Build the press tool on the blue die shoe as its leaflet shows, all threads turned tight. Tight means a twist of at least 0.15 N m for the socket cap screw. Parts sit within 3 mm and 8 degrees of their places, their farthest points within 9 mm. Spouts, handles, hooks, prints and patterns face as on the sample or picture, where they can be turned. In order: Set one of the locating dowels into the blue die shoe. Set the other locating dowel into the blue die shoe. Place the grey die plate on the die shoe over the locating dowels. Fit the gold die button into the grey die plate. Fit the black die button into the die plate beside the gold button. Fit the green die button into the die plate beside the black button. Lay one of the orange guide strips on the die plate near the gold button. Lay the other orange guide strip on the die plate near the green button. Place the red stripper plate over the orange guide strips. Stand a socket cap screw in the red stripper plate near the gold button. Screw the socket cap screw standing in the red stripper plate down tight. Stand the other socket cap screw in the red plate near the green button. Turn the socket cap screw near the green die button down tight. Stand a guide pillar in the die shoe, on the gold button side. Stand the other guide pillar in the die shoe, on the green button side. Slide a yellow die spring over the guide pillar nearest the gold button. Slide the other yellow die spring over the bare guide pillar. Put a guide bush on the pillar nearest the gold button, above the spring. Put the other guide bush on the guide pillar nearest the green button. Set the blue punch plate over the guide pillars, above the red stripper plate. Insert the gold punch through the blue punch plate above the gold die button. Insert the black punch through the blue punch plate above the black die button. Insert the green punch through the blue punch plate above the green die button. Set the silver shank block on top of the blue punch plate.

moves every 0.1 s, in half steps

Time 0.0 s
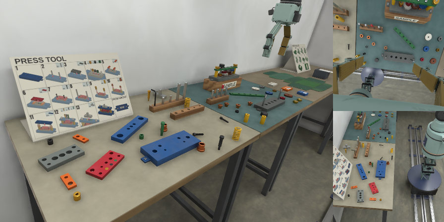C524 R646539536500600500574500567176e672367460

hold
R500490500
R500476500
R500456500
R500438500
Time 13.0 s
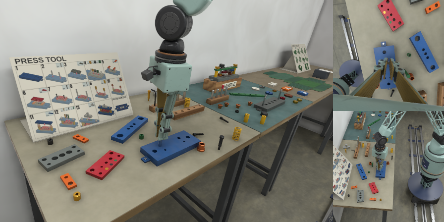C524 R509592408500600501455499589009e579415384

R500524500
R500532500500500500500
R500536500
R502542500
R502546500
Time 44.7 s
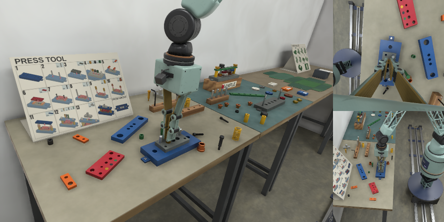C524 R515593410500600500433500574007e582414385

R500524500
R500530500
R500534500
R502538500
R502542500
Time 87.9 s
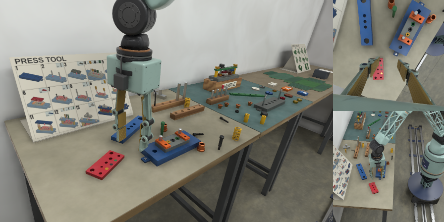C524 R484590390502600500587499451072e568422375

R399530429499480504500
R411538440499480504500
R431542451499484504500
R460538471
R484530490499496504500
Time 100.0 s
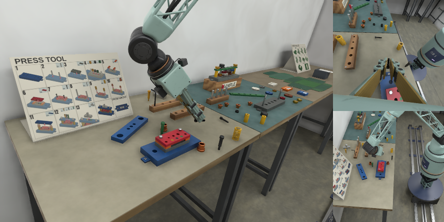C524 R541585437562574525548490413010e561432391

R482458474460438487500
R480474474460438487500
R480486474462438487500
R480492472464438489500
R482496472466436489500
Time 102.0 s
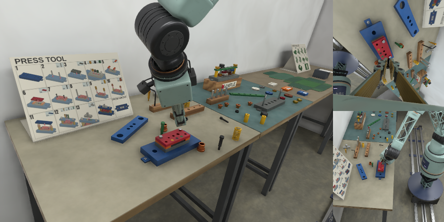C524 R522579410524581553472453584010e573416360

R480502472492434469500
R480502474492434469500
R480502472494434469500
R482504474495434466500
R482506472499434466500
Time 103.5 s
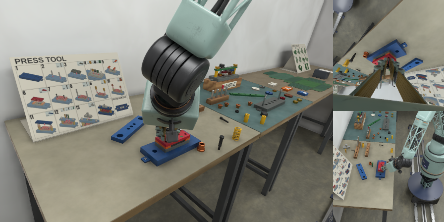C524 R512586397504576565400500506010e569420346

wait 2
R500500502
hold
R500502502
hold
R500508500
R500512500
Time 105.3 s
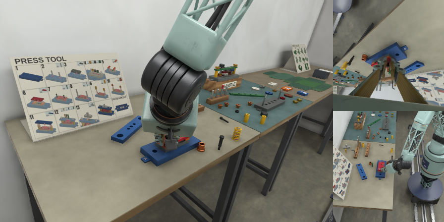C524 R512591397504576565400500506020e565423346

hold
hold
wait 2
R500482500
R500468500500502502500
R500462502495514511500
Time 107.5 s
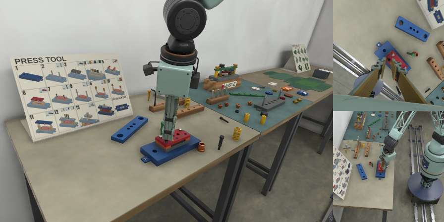C524 R514584400501598521515479597021e585409370

R501504504479568511500
R503506504479568509500
R503516504481562507500
R503526506482552504500
R500530502490530501500
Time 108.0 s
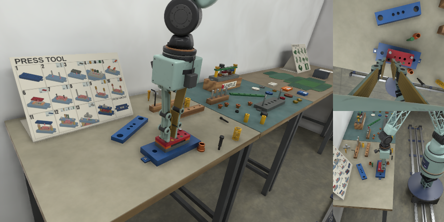C524 R514587401500600502571499570021e585411379

R500524502496512501500
R500514498
hold
hold
hold
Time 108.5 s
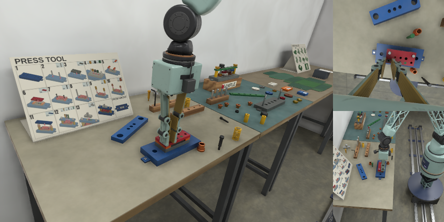C524 R514591402500600500575500566021e583413380

R505500493500500500495
R509500491
R511500494
R507500507
R487500526
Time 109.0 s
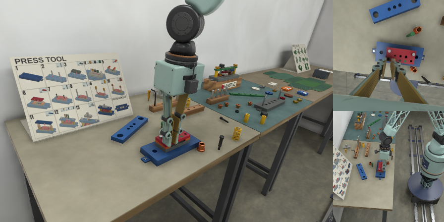C524 R515591401500600500575501566016e584412380

R467500543
R466502533
R480502503
R508498471
R530500457
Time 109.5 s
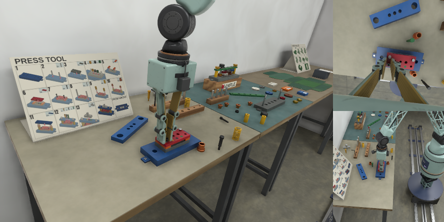C524 R512591403501600499575500566016e581414382

R534498471
R520500499
R492500529
R469500543
R466500531
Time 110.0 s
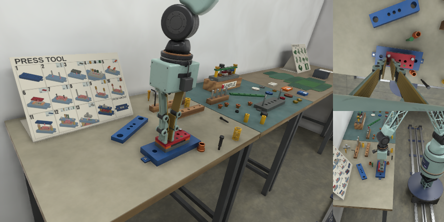C524 R512591405500600499575501566016e582413382

R478500503
R506500473
R532500457
R536498469
R522498497
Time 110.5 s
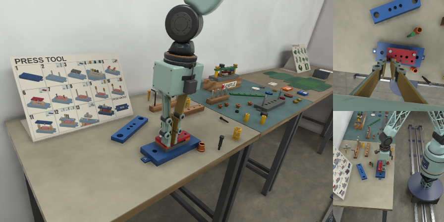C524 R515591400500600501575500566016e583412379

R492500529
R468502545
R466502533500500498500
R480502503
R508498471
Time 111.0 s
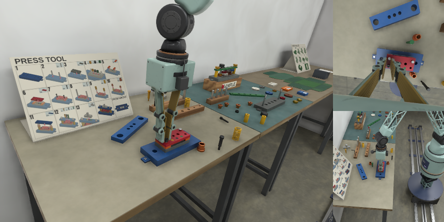C524 R510591405501600499575500566016e580415383

R532500457
R534500469
R520500499
R492500529
R469500543
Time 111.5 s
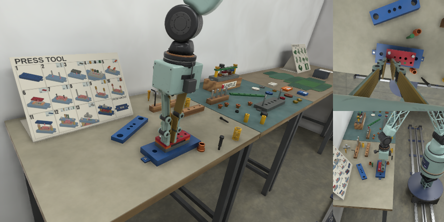C524 R513591403499600500574500567016e583412380

R466500531
R478500503
R508500473
R532500457
R536500469
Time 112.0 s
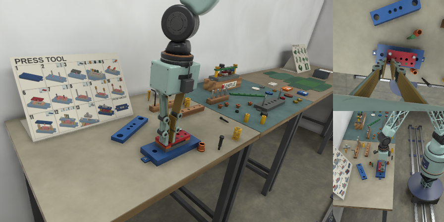C524 R514591401500600500575500567016e582413380

R522500497
R492500529
R468500545
R466500533
R480502503
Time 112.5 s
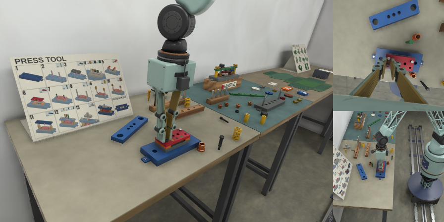C524 R510591406500600499575500566016e581414383

R508498471
R530500457
R534500469
R520500499
R492500529
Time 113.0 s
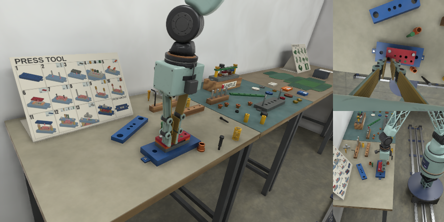C524 R515591401500600501575500567016e584412379

R469500543
R466500531
R478502503
R506502473
R530500457
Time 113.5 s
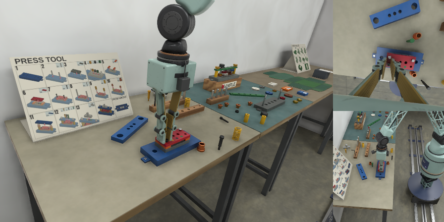C524 R512591403501600500575500566016e581414382

R528498470
R511500494
R501500506
R501500504
hold
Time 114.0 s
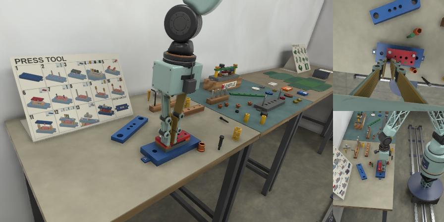C524 R515591401500600500575500566016e583412380

hold
R503500495
R507500493
R510500497
R505500507
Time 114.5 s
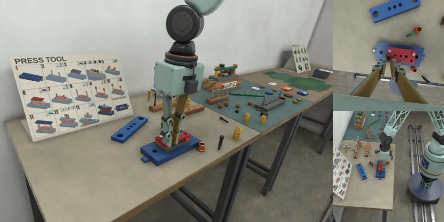C524 R516591400500600500575500567016e584412379

R486500528
R467500543
R466500531
R478502503
R506500473
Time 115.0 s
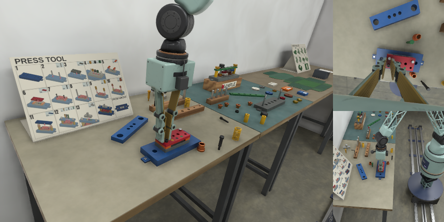C524 R510591405501600499575500567017e580415383

R532500457
R536500469
R520500499
R492500531
R469500543
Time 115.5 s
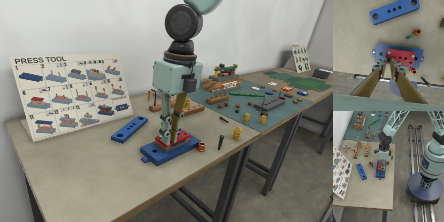C524 R515590402499600500575500567016e583412380

R466502531
R478502503
R506500471
R530502457
R526500470
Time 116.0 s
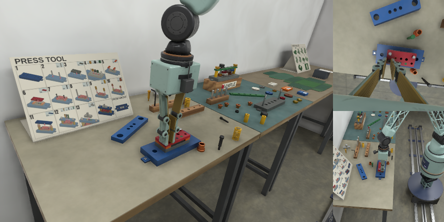C524 R514591401500600500575500567016e582413380

R511500494
R501502506
R501500504
hold
hold
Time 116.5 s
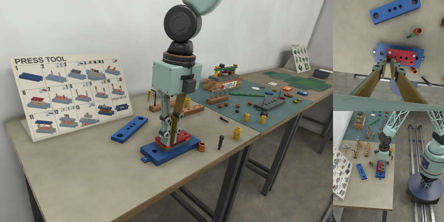C524 R514591401500600500575500566016e583412380

R500500500500500500484
hold
hold
hold
hold
hold
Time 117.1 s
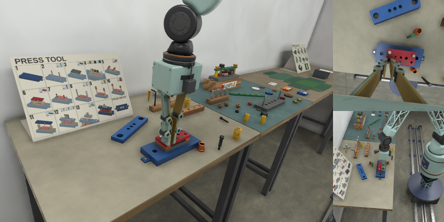C524 R514591401500600500575500566010e583412380

hold
hold
R500500500500502500500
R500500498500520500500
R498500498500540500500
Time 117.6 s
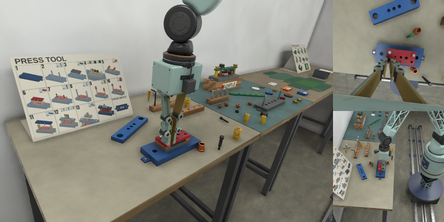C524 R514591401500600500578500562009e583412380

R497500496500550500500
R498500498500548500500
R498500498500534500500
R498500498500520500500
R500500500500510500500
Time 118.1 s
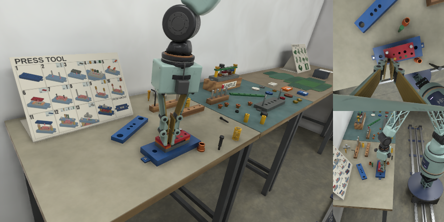C524 R513591401500600500595500532009e582413380

R500500500
hold
hold
R498500498500520500500
R496500499500542500500
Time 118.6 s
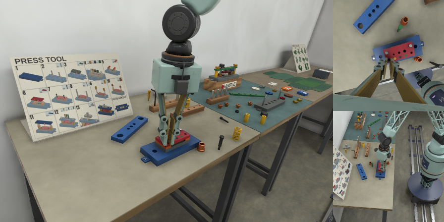C524 R513591401500600500597500525009e582413380

R496500499500550500500
R496500501500546502500
R498500500500534502500
R498500500500522500500
R498500500500510500500
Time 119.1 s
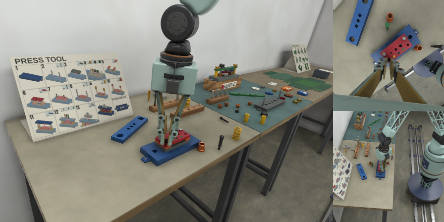C524 R512591400500600500600500491009e582413379

hold
R500500500
hold
R500500500500504500500
R498500500500520500500
R496500501500540500500
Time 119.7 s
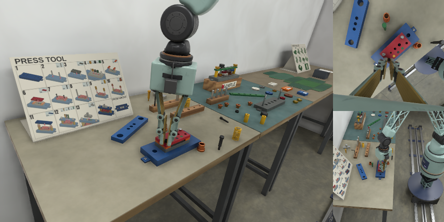C524 R512591401500600500598500480009e582413380

R496500501500550500500
R496500501500548500500
R496500501500534500500
R498500500500522500500
R498500500500512502500
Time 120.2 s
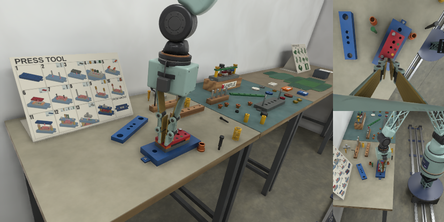C524 R512591401500600500587500451009e581413380

hold
hold
R500500500500502500511
hold
hold
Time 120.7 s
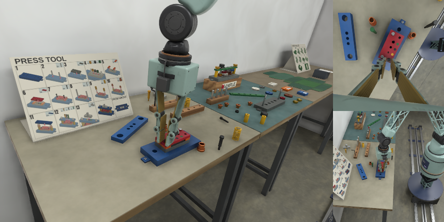C524 R512591401500600500586500450020e581413380

hold
hold
hold
R502500500500464500500
R504500499500430500500
R506500497500416500500
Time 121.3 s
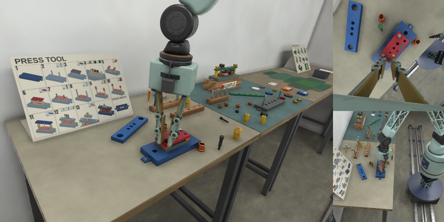C524 R512591401500600500598500479021e582413380

R508500499500416500500
R508500499500418500500
R508500501500418500500
R506500503500418500500
R506500503500418500500
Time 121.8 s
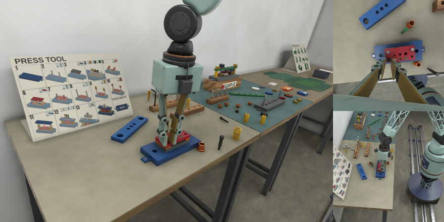C524 R514591401499600500586501551021e583412380

R505500503500442500500
R502500500500474498500
R500500500
hold
R500500500500500500479
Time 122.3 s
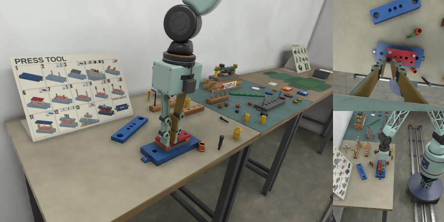C524 R514591401500600500574500567021e583412380

hold
hold
hold
hold
hold
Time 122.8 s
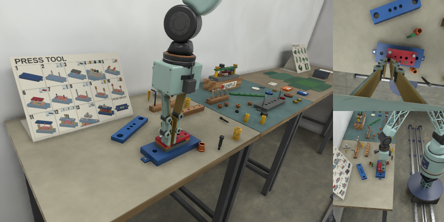C524 R514591401500600500574500567010e583412380

R500500500500502500500
R498500500500516500500
R498500498500534500500
R496500499500546500500
R496500499500548502500
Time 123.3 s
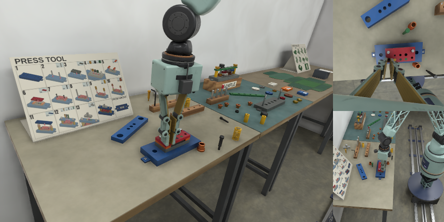C524 R514591401501600500589499546009e582413380

R496500499500540502500
R498500498500526502500
R498500500500516500500
hold
hold
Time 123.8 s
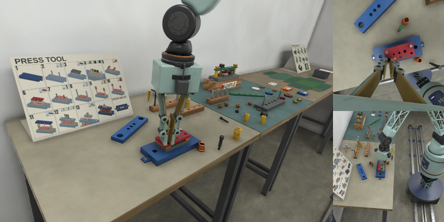C524 R514591400500600500595500531009e582413379

R500500500500502500511
hold
hold
hold
hold
hold
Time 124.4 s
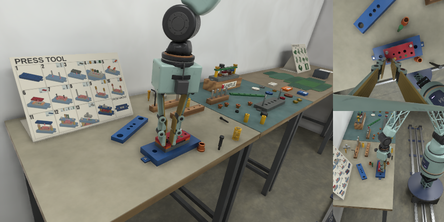C524 R513591400500600500595500531021e582413380

R500482500
R505462505498500500500
R522448527494496497500
R542452555489492491508
R561470580482490486500
